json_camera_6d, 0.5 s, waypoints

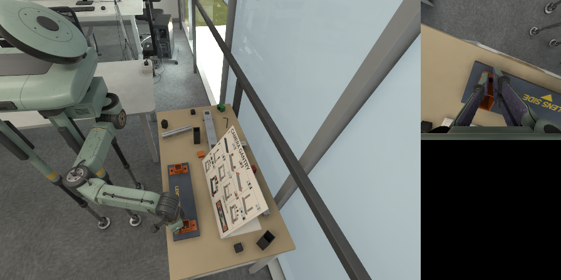R -151 381 854, -3 65 76, -56 -64 53, 8. Base. Camera 939, 4 -65 -76
{"arm": {"position": [-0.151, 0.381, 0.854], "rotation": [-0.830, 0.404, -0.385, -0.557, -0.639, 0.530], "gripper": 0.008}, "base": [0.000, 0.000, 0.000]}

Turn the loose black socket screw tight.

{"arm": {"position": [-0.151, 0.379, 0.852], "rotation": [-0.792, 0.445, -0.418, -0.609, -0.612, 0.504], "gripper": 0.023}, "base": [0.000, 0.000, 0.000]}
